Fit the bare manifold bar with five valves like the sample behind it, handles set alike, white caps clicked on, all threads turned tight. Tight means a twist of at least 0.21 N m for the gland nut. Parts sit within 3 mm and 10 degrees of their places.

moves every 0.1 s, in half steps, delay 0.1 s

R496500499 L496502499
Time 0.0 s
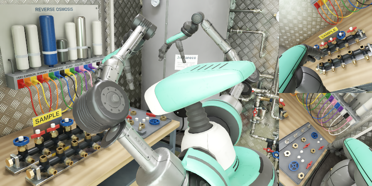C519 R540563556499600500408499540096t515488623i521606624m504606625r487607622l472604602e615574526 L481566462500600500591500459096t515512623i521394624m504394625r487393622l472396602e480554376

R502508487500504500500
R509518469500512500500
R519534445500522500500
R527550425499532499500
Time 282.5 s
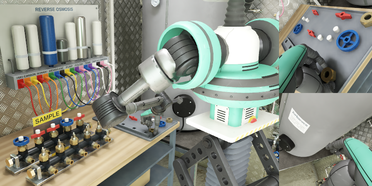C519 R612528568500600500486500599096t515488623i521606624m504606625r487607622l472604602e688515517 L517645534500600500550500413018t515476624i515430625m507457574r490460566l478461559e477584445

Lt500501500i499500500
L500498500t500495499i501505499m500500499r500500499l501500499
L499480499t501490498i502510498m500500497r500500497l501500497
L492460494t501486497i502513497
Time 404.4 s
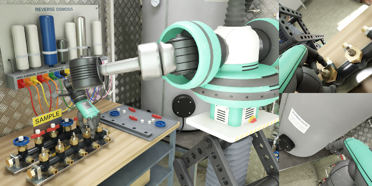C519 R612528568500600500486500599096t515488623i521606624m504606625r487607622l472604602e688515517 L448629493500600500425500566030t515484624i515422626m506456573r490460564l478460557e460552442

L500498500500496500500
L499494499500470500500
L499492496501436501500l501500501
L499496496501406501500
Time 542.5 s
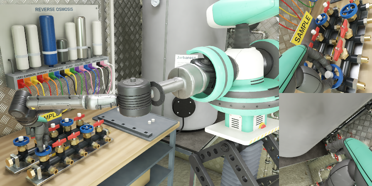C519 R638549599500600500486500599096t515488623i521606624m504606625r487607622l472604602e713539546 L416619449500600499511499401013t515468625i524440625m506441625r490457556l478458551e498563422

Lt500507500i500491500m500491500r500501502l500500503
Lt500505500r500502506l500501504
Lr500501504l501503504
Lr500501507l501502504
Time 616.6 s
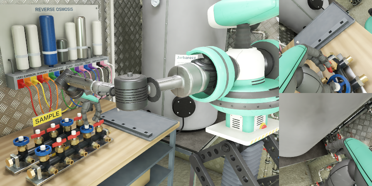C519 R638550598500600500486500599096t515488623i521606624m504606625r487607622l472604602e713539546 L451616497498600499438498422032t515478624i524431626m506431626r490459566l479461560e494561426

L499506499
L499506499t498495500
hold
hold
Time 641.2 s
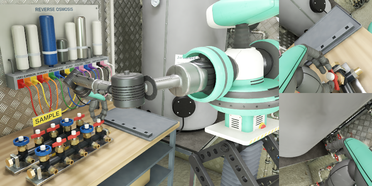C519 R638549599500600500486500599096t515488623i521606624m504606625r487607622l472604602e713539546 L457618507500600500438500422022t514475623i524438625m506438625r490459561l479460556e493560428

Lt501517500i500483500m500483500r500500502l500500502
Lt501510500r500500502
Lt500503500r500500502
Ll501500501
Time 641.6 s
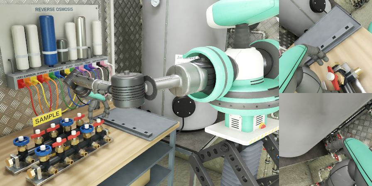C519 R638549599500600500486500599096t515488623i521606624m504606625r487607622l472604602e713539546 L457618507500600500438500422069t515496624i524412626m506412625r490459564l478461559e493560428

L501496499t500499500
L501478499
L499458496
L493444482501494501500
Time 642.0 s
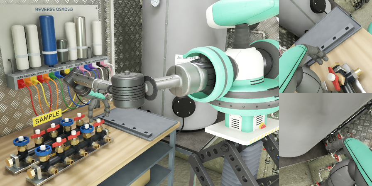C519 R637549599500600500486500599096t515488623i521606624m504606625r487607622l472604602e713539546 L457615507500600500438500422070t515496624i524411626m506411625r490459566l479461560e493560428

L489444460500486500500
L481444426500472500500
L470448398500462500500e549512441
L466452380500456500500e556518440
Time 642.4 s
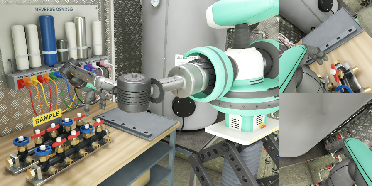C519 R637549599500600500486500599096t515488623i521606624m504606625r487607622l472604602e713539546 L454604496500600500449500414070t515496624i524411626m506411625r490459566l479461560e497560422

L464458375499456499500
L463462374499454499500
L463470371499452499500
L463476371500452500500
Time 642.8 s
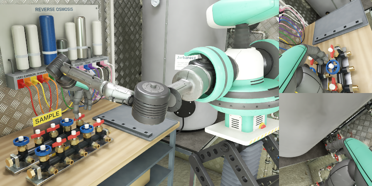C519 R638549599500600500486500599096t515488623i521606624m504606625r487607622l472604602e713539547 L447595471500600500479500402070t515496624i524411626m506411625r490459566l479461560e509563411

L463482371500454500500e536510476
L466490380497456500500
L468496394497460500500
L477500419497470500500
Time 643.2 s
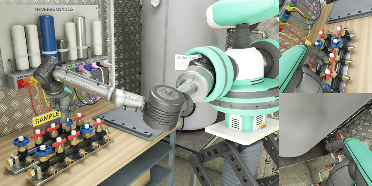C519 R638549598500600500486500599096t515488623i521606624m504606625r487607622l472604602e713539546 L440592445500600500511500401070t515496624i524411626m506411625r490459566l479461560e517565406

L483500443500480500500
L492500472500490500500
hold
hold
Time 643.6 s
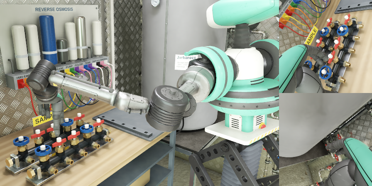C519 R638549599500600500486500599096t515488623i521606624m504606625r487607622l472604602e713539546 L437592435500600501524501403070t515496624i524411626m506411625r490459566l479461560e519564404

hold
hold
hold
hold
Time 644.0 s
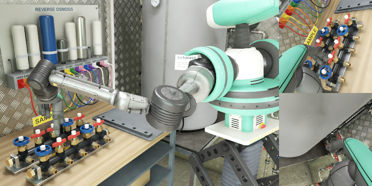C519 R638549599500600500486500599096t515488623i521606624m504606625r487607622l472604602e713539546 L437592435500600500524500403070t515496624i524411626m506411625r490459566l479461560e519564404

hold
hold
L500500500
hold
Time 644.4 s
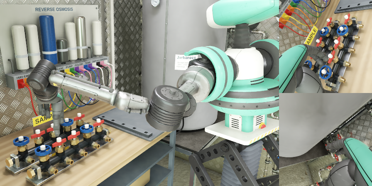C519 R638549599500600500486500599096t515488623i521606624m504606625r487607622l472604602e713539546 L437592435500600500524500403070t515496624i524411626m506411625r490459566l479461560e519564404

done
